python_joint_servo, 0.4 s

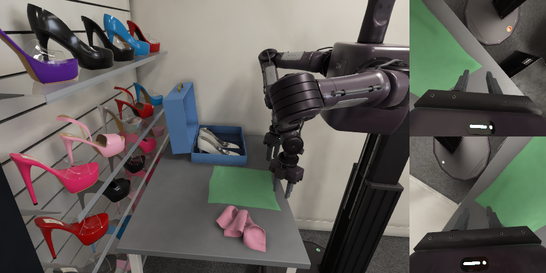R joints 89 35 -125 129 -60 -23 40, 278 -125 82, 2 3 -100, 67 74 3, 40. L joints 91 35 -128 131 -60 -23 48, 264 137 81, 0 0 -100, -74 67 0, 40. Torso joints 808. Base. Camera 436 890 629, 15 -90 -42, -98 -18 2
right.servo_j([1.560, 0.614, -2.183, 2.256, -1.043, -0.405, 0.701])
right.gripper.move(0.040)
left.servo_j([1.586, 0.608, -2.231, 2.287, -1.042, -0.403, 0.831])
left.gripper.move(0.040)
torso.move(0.808)
base.move(0.000, 0.000, 0.000)

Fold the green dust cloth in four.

right.servo_j([1.493, 0.590, -2.212, 2.184, -0.985, -0.451, 0.646])
left.servo_j([1.469, 0.661, -2.215, 2.226, -1.003, -0.488, 0.721])
